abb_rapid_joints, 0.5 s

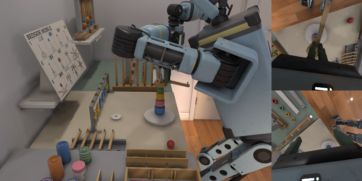R joints 148 64 -101 121 -70 97 -31, 404 -298 322, 0 0 -100, -100 3 0, 110. L joints 132 21 -95 129 -78 81 101, 315 44 235, 0 -1 -100, 9 100 -1, 11. Torso joints 406. Base. Camera 6 1000 653, 41 -80 -43, -89 -45 -1
T_ROB_R: MoveAbsJ [147.5,63.8,-101.3,121.1,-70.1,97.1,-31.0], vmax, fine, tool0;
T_ROB_R: g_MoveTo 110.0;
T_ROB_L: MoveAbsJ [132.4,21.5,-94.9,129.3,-78.0,81.2,101.3], vmax, fine, tool0;
T_ROB_L: g_MoveTo 11.0;
Set_torso [406.1];
Set_base [0.0,0.0,0.0];

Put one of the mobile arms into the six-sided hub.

T_ROB_L: MoveAbsJ [132.3,21.6,-95.0,129.4,-78.1,81.2,101.0], vmax, fine, tool0;
T_ROB_L: g_MoveTo 21.0;
Set_base [-0.3,0.0,0.0];
